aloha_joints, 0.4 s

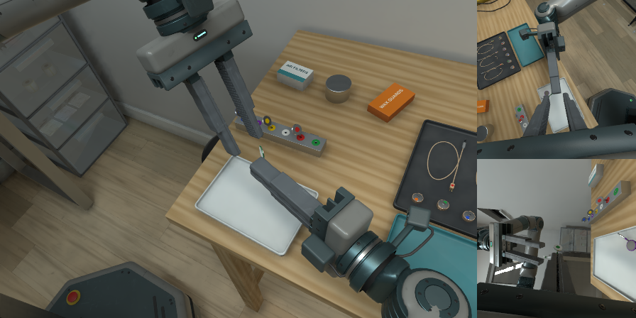R joints 71 32 -85 77 -12 70 -6, 580 11 148, -42 91 0, -5 -3 -100, 2. L joints 83 33 -65 116 -93 87 17, 567 41 194, 18 -38 -91, -90 -43 1, 31. Torso joints 623. Camera 538 -269 572, 3 59 -81, 96 -26 -15
[1.448, 0.573, -1.136, 2.029, -1.631, 1.527, 0.300, 0.24, 1.230, 0.553, -1.485, 1.339, -0.208, 1.218, -0.108, 0.01, 0.623]

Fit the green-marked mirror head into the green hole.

[1.448, 0.573, -1.136, 2.029, -1.630, 1.527, 0.300, 0.24, 1.073, 0.518, -1.194, 1.331, -0.438, 1.280, -1.074, 0.00, 0.623]
